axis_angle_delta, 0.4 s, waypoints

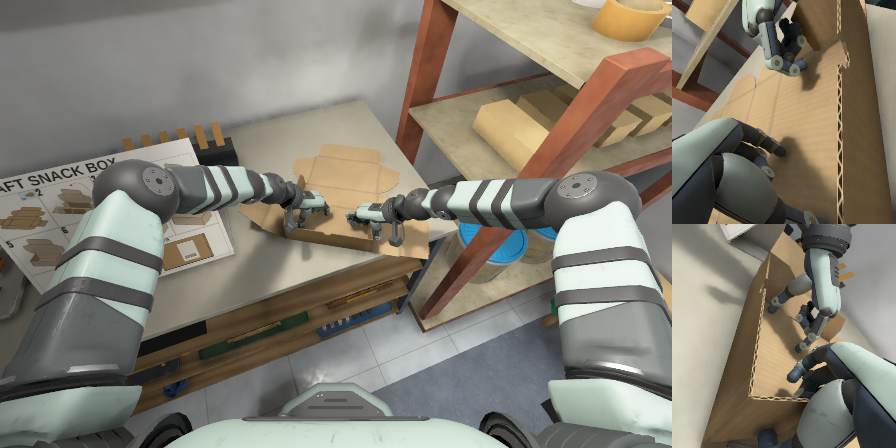R 550 -69 21, -6 18 -98, 57 81 11, 32, tips 10 8 91, 13 67 91, 5 39 65, -9 34 56. L 600 56 13, 1 0 -100, -54 84 0, 45, tips 11 1 105, 11 -77 105, 5 -36 61, -9 -34 54. Base. Head 0 55. Camera 124 -3 671, 57 0 -82, 0 -100 0

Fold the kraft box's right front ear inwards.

right position: -2.6 4.2 -0.3; rotation: -0.15 0.45 0.88 15.5; gripper: 1.6; thumb: 0.4 0.5 -0.2; index: 0.0 0.0 0.0; middle: 0.0 -0.2 -0.2; ring: 0.0 0.0 0.0
left position: -0.3 0.2 -1.0; rotation: 0.08 0.99 -0.12 0.6; gripper: 4.6; thumb: 0.1 0.0 0.0; index: 0.1 -0.2 0.0; middle: 0.0 0.0 0.0; ring: 0.0 0.0 0.0
base: 0.0 0.0 0.1
